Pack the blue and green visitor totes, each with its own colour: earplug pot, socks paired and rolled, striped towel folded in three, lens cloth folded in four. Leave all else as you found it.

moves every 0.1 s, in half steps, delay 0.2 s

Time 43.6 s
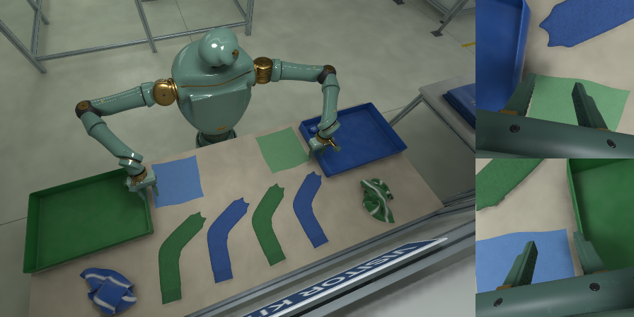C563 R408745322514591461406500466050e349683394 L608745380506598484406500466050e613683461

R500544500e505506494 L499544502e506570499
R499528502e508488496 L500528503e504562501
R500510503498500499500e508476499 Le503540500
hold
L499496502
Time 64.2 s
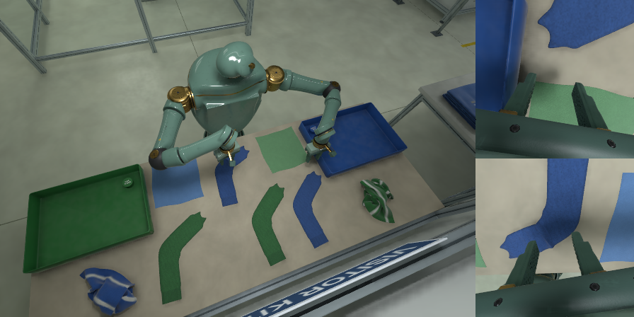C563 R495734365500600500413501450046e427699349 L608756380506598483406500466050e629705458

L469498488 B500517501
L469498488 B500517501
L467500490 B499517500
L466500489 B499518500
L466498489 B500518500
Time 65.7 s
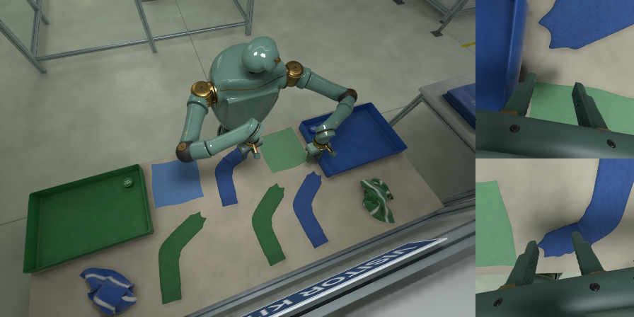C563 R520734375500600501414501450046e453699358 L608756380506598483406500466050e649707448

L470500490 B500515500
L472498491 B500515501
L473498492 B500515500
L476500492 B500514500
L476498492 B500512500
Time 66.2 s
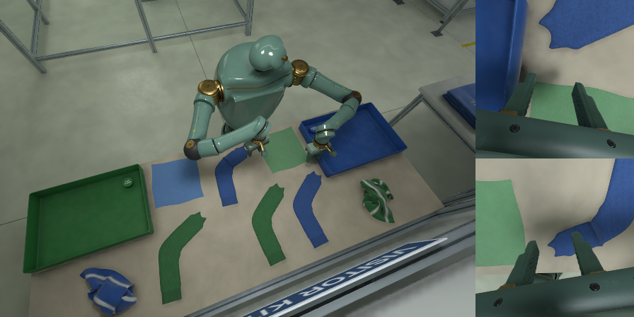C563 R528734378500600500414501450046e461699361 L608756380506598483406500466050e653706444

L476498492 B500512500
L479498494 B500511500
L482500494 B500510501
L482500494 B500509501
L484498495 B500509500
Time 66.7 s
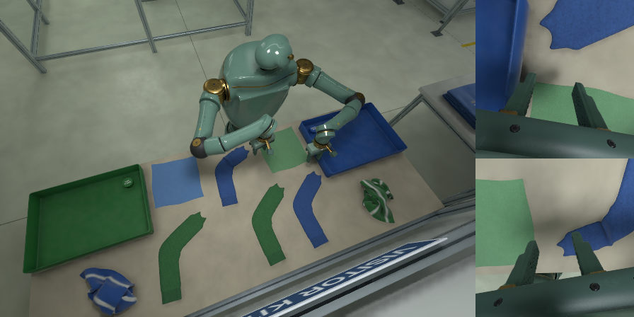C563 R534734380500600500414501450046e467699364 L609756380506598483406500466050e657706441

L485498496 B499508500
L488498496 B499506500
L490498497 B500505500
L490498497 B500505500
L494500498
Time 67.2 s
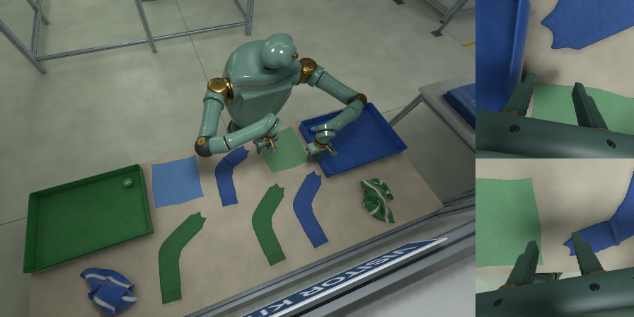C563 R539734382500600500414500450046e471699365 L609756381506598483406500466050e658706440

B500502500
L496498502
L497500500
hold
hold
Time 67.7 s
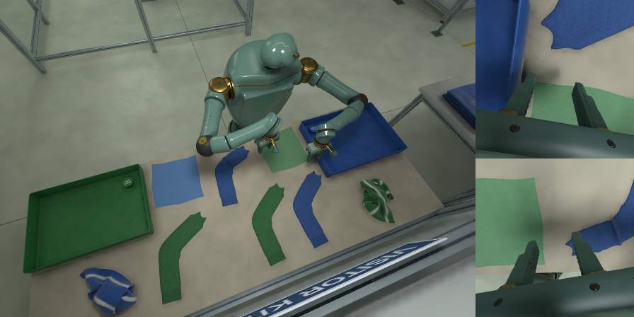C563 R540734382500600500414501450046e472699366 L609756381506598483406500466050e659706439

hold
L501500496502496501500
L500502490502490501503
L500504480503480502500
L501506473505474504495
L500506467506470505500
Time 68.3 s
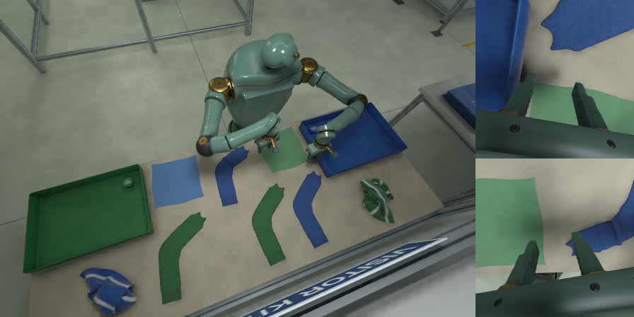C563 R540734382500600500414501450046e472699366 L609756380506599484407500463053e659706438

L501508466508470506500
L501508466508468506500
L501508466505468506500
L500506464505468506500
L501506466506468505497
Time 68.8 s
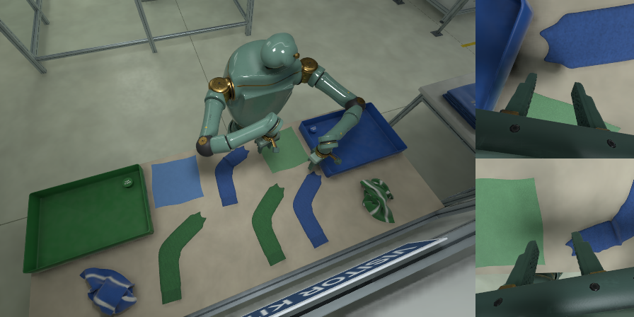C563 R540734382500600500414500450046e472699366 L609758371505600492420499440048e653705432

L500506467506470505500
L500506470505472504500
L500506477502478504500
L499504484500486503500
L500502493502494501500
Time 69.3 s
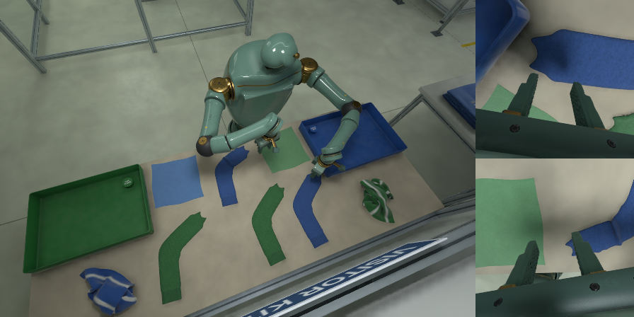C563 R540734382500600500414501450046e472699366 L610760362501600499440500420045e647704425

hold
L499498502
hold
hold
hold
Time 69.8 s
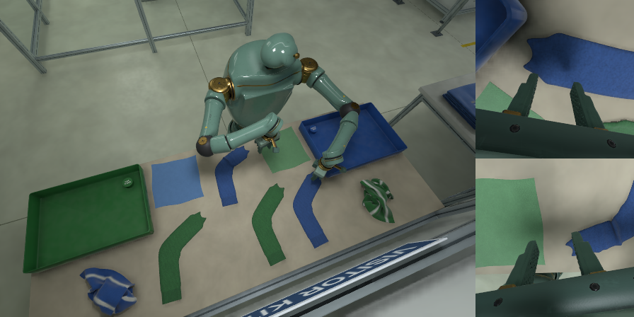C563 R540734382500600500414501450046e472699366 L610761360500600500445500416045e645705424

hold
L499498502
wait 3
L504508495500498500497
L507520490500498500493
L511532483
L512536481
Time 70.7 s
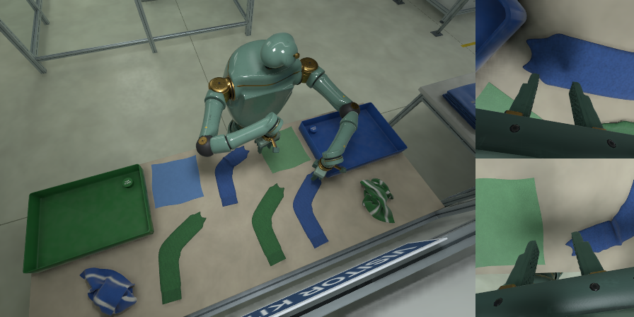C563 R540734382500600500414501450046e472699366 L610762360500600500446500416038e645705424

L510534487
L505526494
L501520498
L500518500
L500514500498498499500
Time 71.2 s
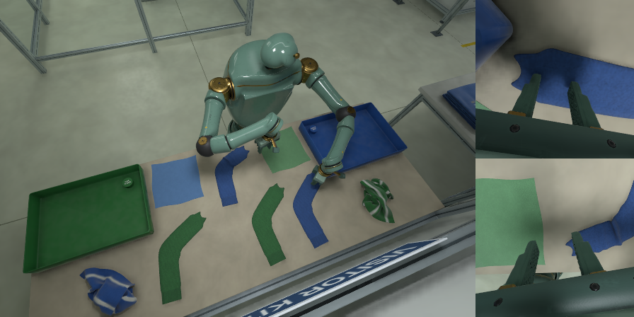C563 R540734382500600500414501450046e472699366 L612771356500600501446500416038e642710422

L500510500
L499504502
hold
hold
hold
L500500503500500500495
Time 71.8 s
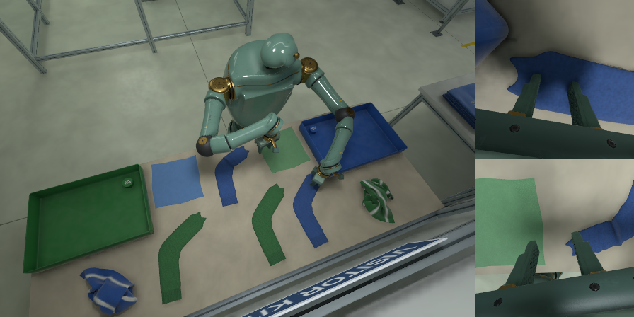C563 R540734382500600500414501450046e472699366 L612773356500600500446500416038e641712422

hold
L500500500500500500497
L500500500
hold
hold
L500500500500500500495
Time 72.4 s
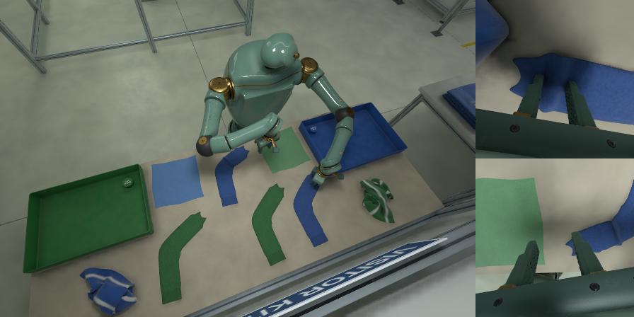C563 R540734382500600501414501450046e472699366 L612773356500600500446500416031e641712422

hold
L499500502500500500497
hold
hold
L500500500500500500495
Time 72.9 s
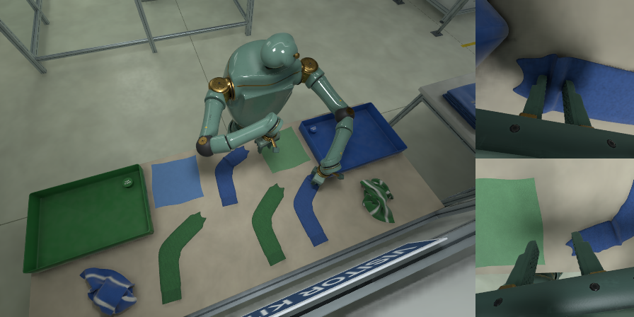C563 R540734382500600501414501450046e472699366 L612773356500600500446500416023e641712422

hold
hold
L499500502500500500495
hold
L502500501500500500497
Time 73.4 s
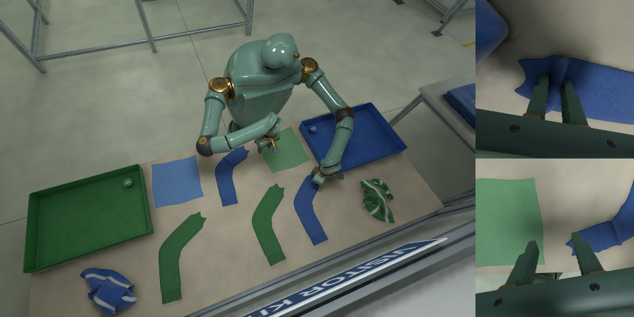C563 R540734382500600500414501450046e472699366 L612773356500600500446500416013e641712422

hold
hold
L499500502500500500497
hold
L499500502500500500497
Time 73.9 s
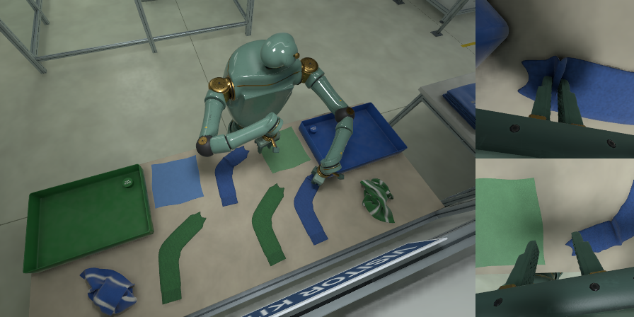C563 R540734382500600501414501450046e472699366 L612773356500600500446500416005e641712422

hold
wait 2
L498494499
L496486499500500500504
L493476500
R498500499500496500500 L490466500
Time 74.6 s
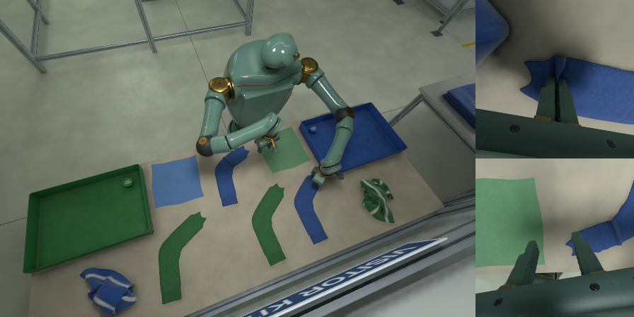C563 R540734382500600501414501450046e472699366 L612773356500600500446500416003e641711422

R498500496500492500500 L487454500
R496502492500486500500e494500501 L485444503
R494504485500478500500e489500501 L483438509
R492506481498472499500e490506503 L482436514
R493508480498468499500e490508503 L481434518
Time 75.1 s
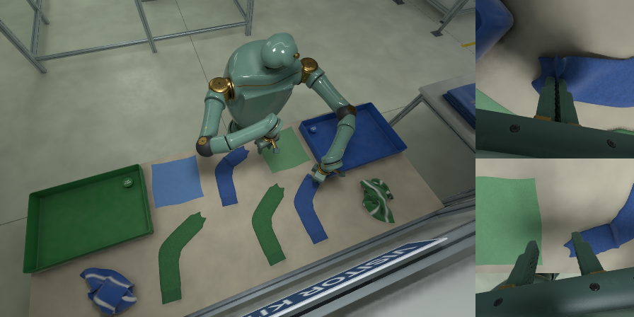C563 R540734381500600501417501445046e472700366 L609764356500600500446500416003e641706421

R494508478499468502500e492506501 L480436520
R497508478499468502500e494508501 L481444528
R500510477500466500500e497510500 L479452537
R505510476500466500500e500510500 L479460547502498501500
R507512475500466500500e507514500 L479466554502496501500
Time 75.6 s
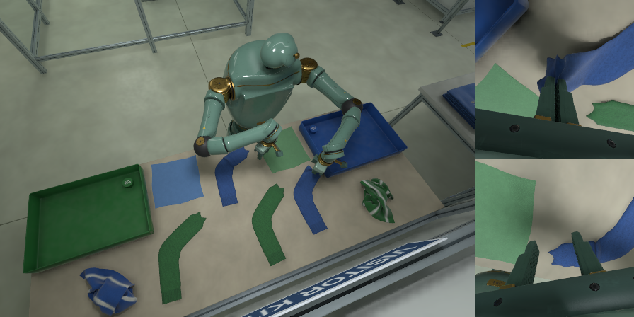C563 R538736375500600500435500424046e470701366 L605748361500600500446500416003e643696422

R508512476498466499500 L479470560
R510512477498466499500 L478474561500496500500
R511512476498466499500e510510500 L479476560
R511512476500466500503 L479480560502498501500
R511512476500466500500 L481486561e513490515
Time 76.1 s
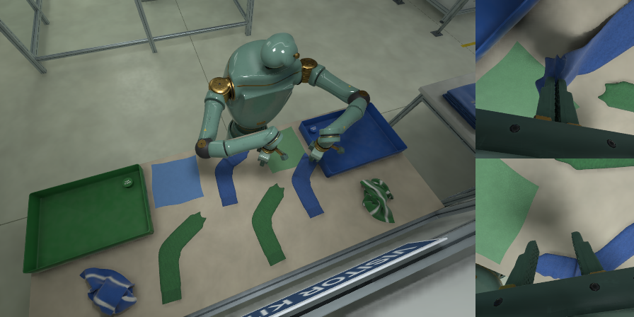C563 R540739369500600500461500408046e471706366 L599739374500600499449499414003e649688428

R511512476498466499493 L482492562503498500500
R514510475498466499500e516514499 L484496561
R515508477498468499500e516506499 L482498562
R515510477499466502500 L482500562
R514510478499466502496 L484500561e511480519
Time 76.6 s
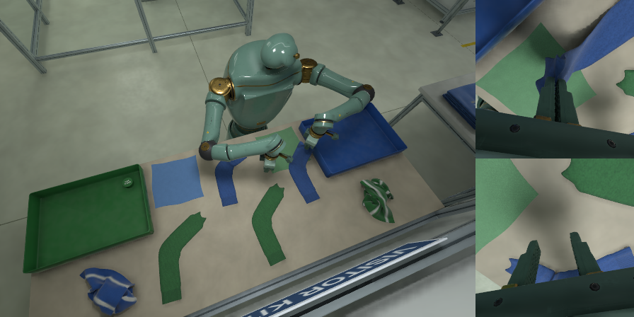C563 R543743362500600500491501400042e474710366 L595736390500600499450500413003e653684433

R511510479498470499500e514512501 L485498556e507470518
R511508483498474499500e510506500 L487498550e504466518
R508506486498480499500e507500500 L489500537e502470514
R506502489500486500500e506496499 L493500525e500478510
R502500497500494500500e503498500
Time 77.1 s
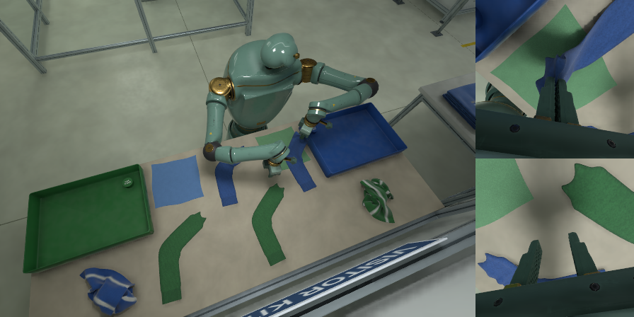C563 R547746356500600500520500402038e479712366 L591736404500600500450500413003e656679437

R500500500 L498498506
L499498502
hold
hold
hold
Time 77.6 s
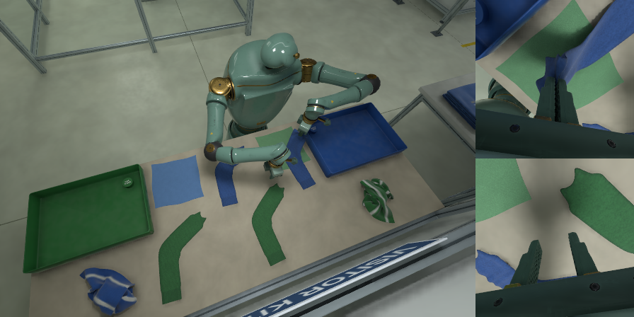C563 R548746355500600500526500403038e479712366 L590736408500600500450500413003e655676439

R509502502 L498500503500502500500
R519504505 L494500505
R534508508500498500500 L490502507500506500500
R544512509 L487502510500508500500
R555516510500498500500 L483502512500510500500
R561516512500498500500 L482502514500510500500
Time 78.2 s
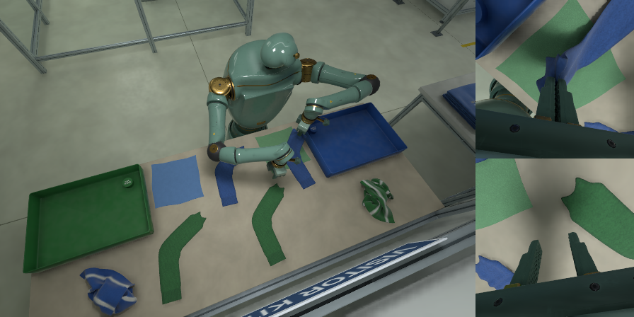C563 R553747356500600500527500404038e483712366 L588736409500600500447500415003e655676438

R563516513498496499500 L480504513500510500500
R563518513 L479504514500512500500
R563518513498498499500e562520518 L479504514500512500500
R563518513500498500500 L482504514500512500500
R560516511501496498500 L483504512500510500500
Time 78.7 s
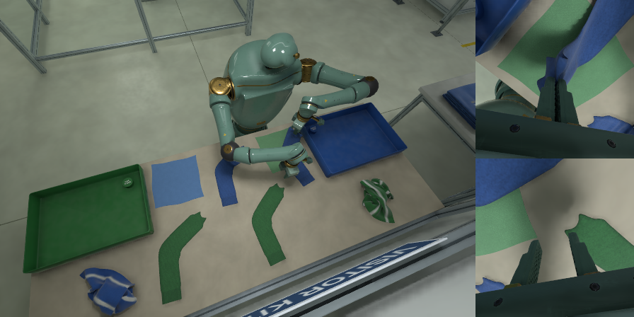C563 R568752358499600500528500404038e498715368 L583737412500600500439500421003e652676435

R553512510 L484502511499508502500
R540510508498498499500 L485502509500506500500
R525506507 L492500507500504500500
R512504504
R504500501 L499498502
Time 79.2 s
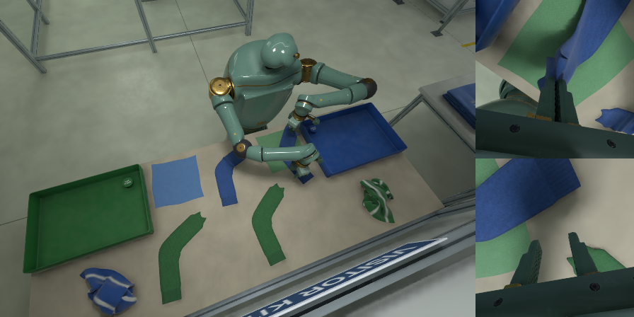C563 R582756361499600500531500405038e512717373 L580738414500600500434500425003e650676432

L499500502
hold
L499500502500502500500
hold
R500500503
R509504505500496500500
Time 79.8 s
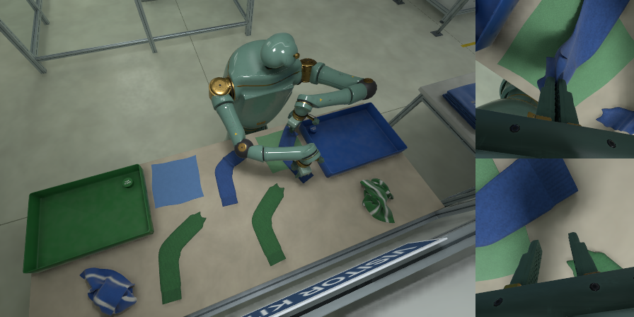C563 R583756361500600500531500405038e514717374 L579738414500600500433500426003e650676432

R521510509500490500500
R539518512500482500500
R551524516500476500500
R558526519500474500500
R557528521498474499500
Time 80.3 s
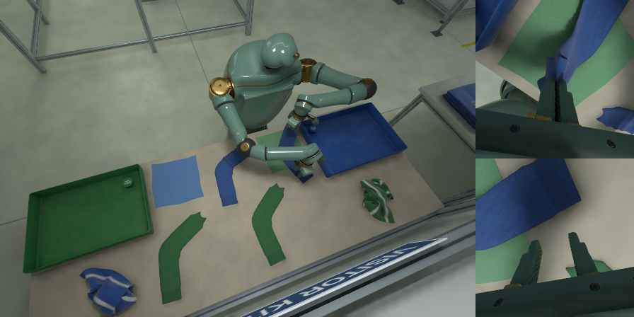C563 R587758362500600500537500407038e518719377 L579738415500600500433500426003e650676432

R548530517500478497500
R534534511500486497500
R518534506498492499500
R508532503
R502526501
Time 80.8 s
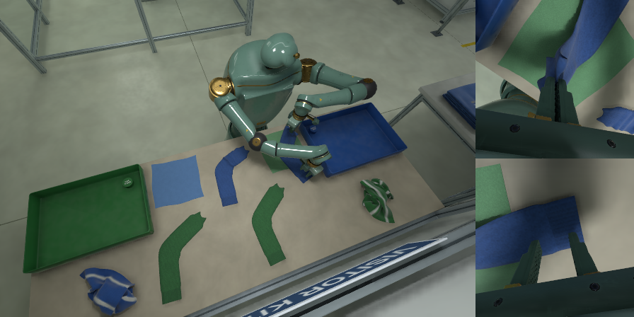C563 R600766366500600501555501416038e531720386 L579738415500600500433500426003e650676432

R500520500
R498514499
R499510502
hold
hold
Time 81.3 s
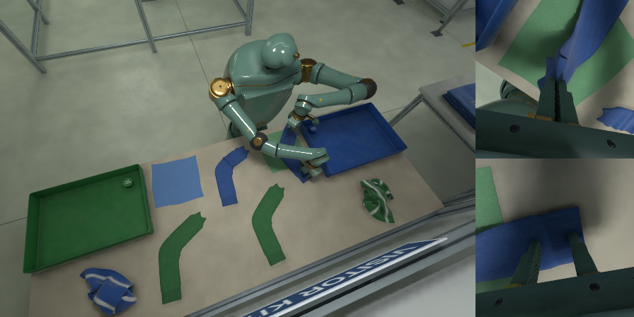C563 R601773366500600500556500417038e532723388 L579738415500600500433500426003e650676432

hold
R498502499500500500495
hold
R499502502502500501497
hold
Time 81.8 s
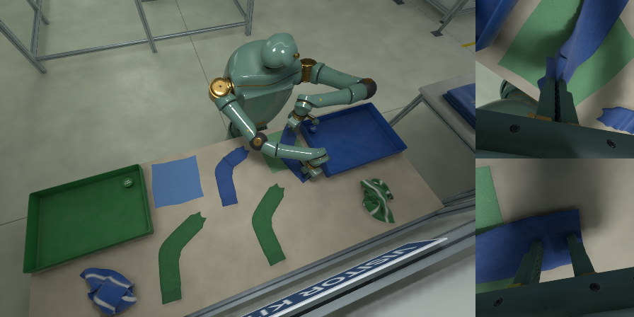C563 R601773366500600499556499417033e532723388 L579738415500600500433500426003e650676432

hold
hold
R500504500500500500495
hold
hold
hold
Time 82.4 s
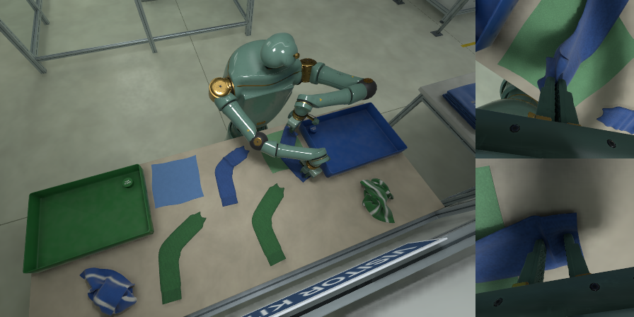C563 R601773366500600500556500417026e532723388 L579738415500600500433500426003e650676432

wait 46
R499502502500500500495
hold
R499504502500502500497
hold
hold
hold
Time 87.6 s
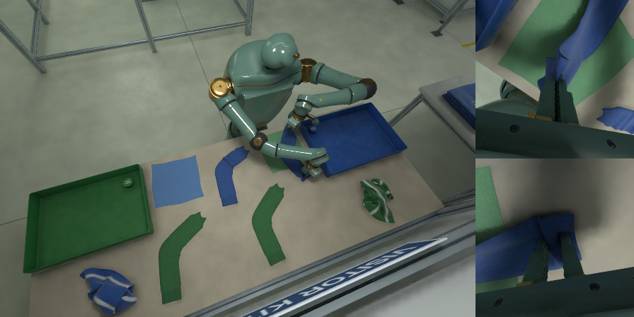C563 R601773366500600499556500417018e532723388 L579738415500600500433500426003e650676432

R498502499500500500495
hold
hold
hold
hold
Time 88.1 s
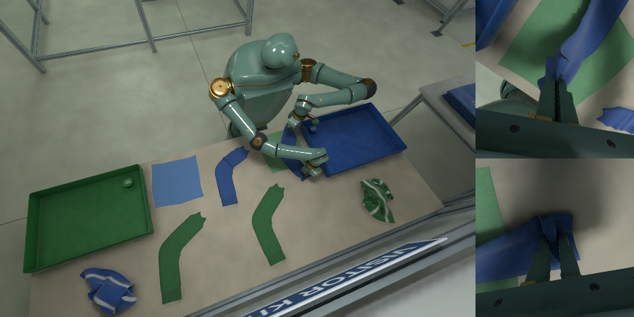C563 R601773366500600499556499417013e532723388 L579738415500600500433500426003e650676432

hold
R499502502500500500496
hold
R498504499500500500497
hold
R498502499502500501497
hold
R500504500500500500500
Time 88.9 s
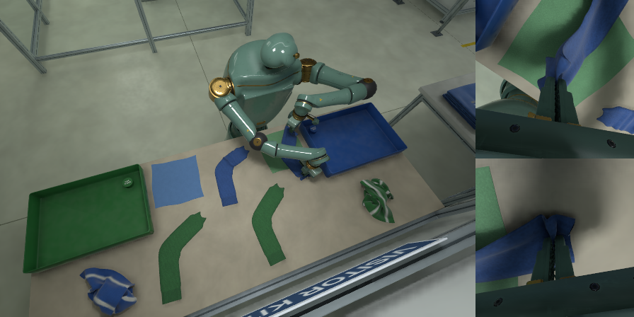C563 R601773366500600499556499417004e532723388 L579738415500600500433500426003e650676432

R499502502500500500504
hold
hold
hold
hold
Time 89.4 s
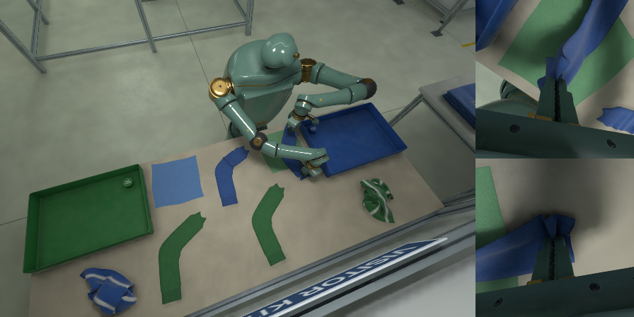C563 R601773366500600500556500417003e532723388 L579738415500600500433500426003e650676432

hold
R497496500500502500500
R494490498 L499498502
R491478495500504500500 L499496502
R491466495500504500500 L498496503
R488456496500506500500 L499496504
R485452493500506500500 L498496506
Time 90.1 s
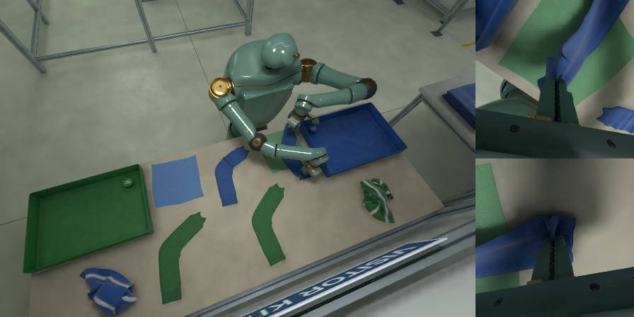C563 R600770366500600500554500416003e531723387 L579738415500600500433500426003e650676432

R477450490500508500500 L498494503
R473452489502508501500 L498494503
R464454485502510501500 L499494502
R458454483500512500500 L497496500
R449456481499512502500 L498496499
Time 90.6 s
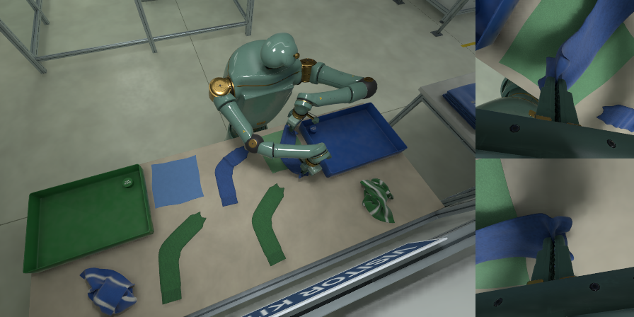C563 R594758363501600500549500413003e526718382 L579737415500600500433500426003e649675432

R445456480500514503500 L498494499
R443456479502514501500 L498494499
R443454479502514501500e448474473 L497494498
R443454479502514501500 L497494498e494484501
R445456480502514501500 L498494499e495480504
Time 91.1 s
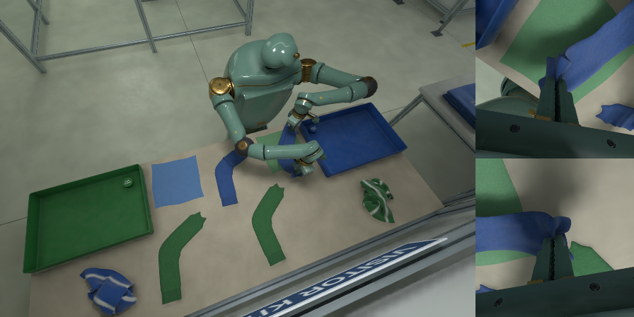C563 R581746358501600499538499408003e514712373 L579736415500600500433500426003e649674432

R448460483500514500500 L498496499
R454464485500512500500 L498496499
R467474487502508501500
R477482490502506501500
R488490496 L499498502
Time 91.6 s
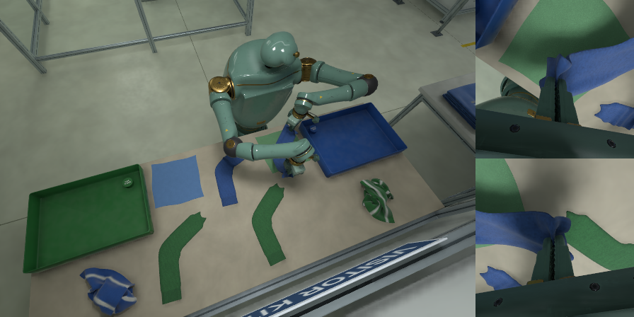C563 R568736353501600500528499404003e501705368 L578735414500600500433500426003e648671433

hold
hold
hold
hold
B499497500
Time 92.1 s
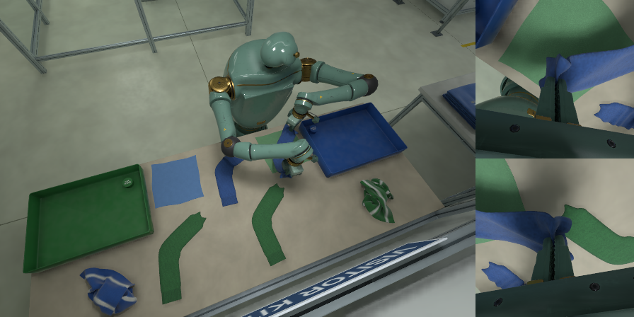C563 R566735352500600500526500403003e499702367 L578735414500600500433500426003e648671432

B498490500
B496480500
B494471500
B493463500
B491456500
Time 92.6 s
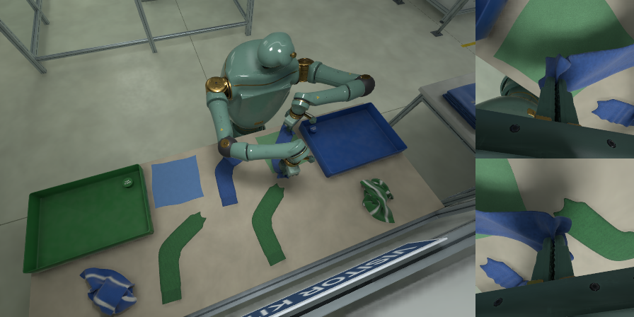C563 R561735351500600500526500403003e495702366 L573735413500600500433500426003e644671432

R499500502 B490449500
B489444500
L497498500 B488441499
B488441499
B489442500
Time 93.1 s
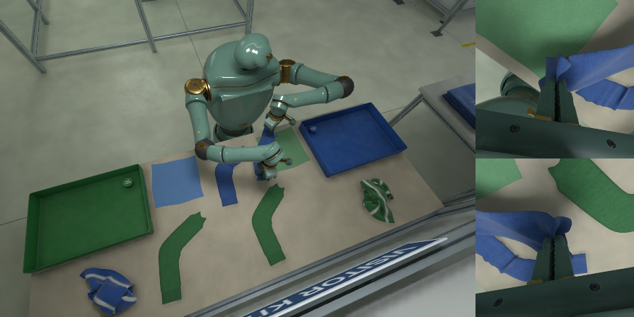C563 R535735347500600500526500403003e471702363 L547735409500600500433500426003e620671428

B489444500
B489447500
B490453499
B492460500
B494468500
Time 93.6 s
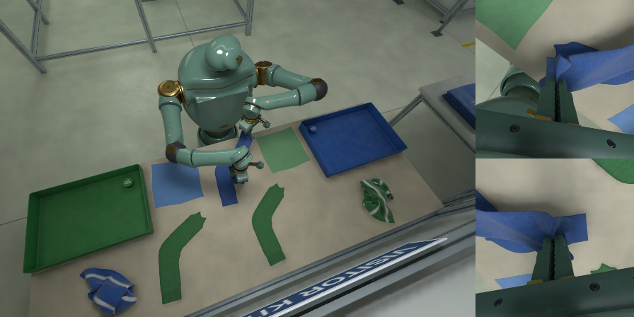C563 R505735343500600500526500403003e441702358 L518735405500600500433500426003e590671423

B496477500
B497487500
hold
hold
hold
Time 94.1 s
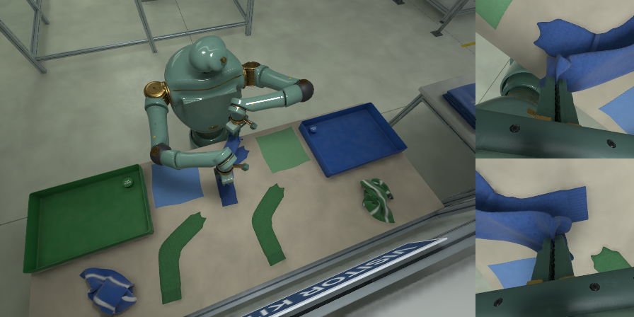C563 R492735341500600500526500403003e426702356 L505735403500600500433500426003e575671421

hold
hold
hold
hold
R500506500 L500506500
